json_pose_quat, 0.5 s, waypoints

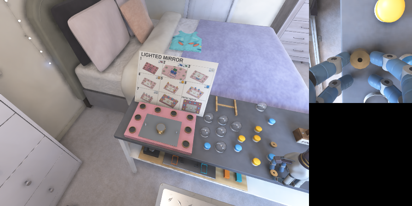R 544 -256 18, 0 0 -100, 100 7 0, 25, tips 19 -21 147, 18 20 147, -18 19 146, -18 -19 147. Base. Camera 246 211 672, 62 18 -76, 28 -96 0
{"arm": {"position": [0.544, -0.256, 0.018], "rotation": [0.000, 0.681, 0.732, 0.000], "gripper": 0.025, "thumb": [0.019, -0.021, 0.147], "index": [0.018, 0.020, 0.147], "middle": [-0.018, 0.019, 0.146], "ring": [-0.018, -0.019, 0.147]}, "base": [0.000, 0.000, 0.000]}

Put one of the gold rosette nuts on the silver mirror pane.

{"arm": {"position": [0.543, -0.254, 0.030], "rotation": [0.000, 0.678, 0.735, 0.000], "gripper": 0.006, "thumb": [0.019, -0.002, 0.140], "index": [0.018, -0.005, 0.137], "middle": [-0.018, -0.004, 0.137], "ring": [-0.018, 0.005, 0.137]}}
